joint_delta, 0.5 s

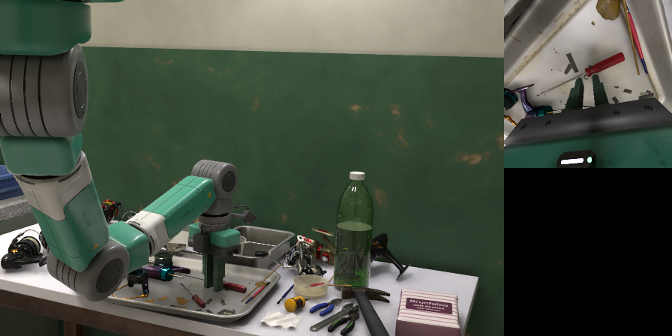R joints -27 31 36 86 -19 -110 -173, 529 15 766, 1 0 -100, -33 -94 0, 18. Torso joints 116. Camera -611 -563 1236, 90 39 -17, 41 -91 3

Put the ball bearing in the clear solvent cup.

R500501499502500500500490
